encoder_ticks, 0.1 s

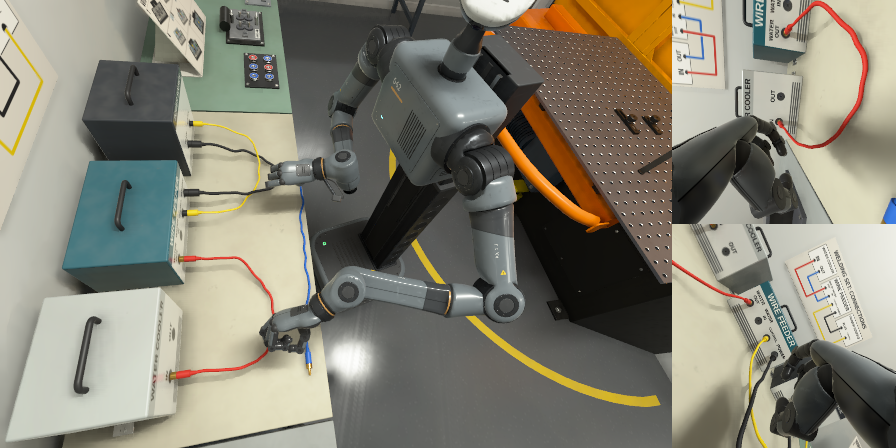R joints 5 23 -64 118 -55 -95 54, 431 -81 935, 41 -48 -78, 90 5 44, 13, tips 17 26 108, 26 67 109, 6 44 75, -13 40 67. L joints -3 59 -23 117 -4 -49 14, 566 374 939, 41 59 -70, -86 50 -8, 13, tips 17 -26 108, 26 -67 109, 6 -44 75, -13 -40 66. Torso joints 700. Base. Camera 619 465 1719, -34 -39 -86, -90 39 18
2109,2307,1316,3386,1422,970,2662,13,17,26,108,26,67,109,6,44,75,-13,40,67,2017,2723,1784,3378,2007,1491,2211,13,17,-26,108,26,-67,109,6,-44,75,-13,-40,66,700,0,0,2048

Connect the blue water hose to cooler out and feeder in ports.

2041,2280,1325,3405,1386,899,2651,13,17,26,108,26,67,109,6,44,74,-13,41,67,1942,2664,1826,3399,1921,1468,2297,13,17,-26,108,26,-68,109,6,-44,74,-14,-41,66,700,0,0,2048
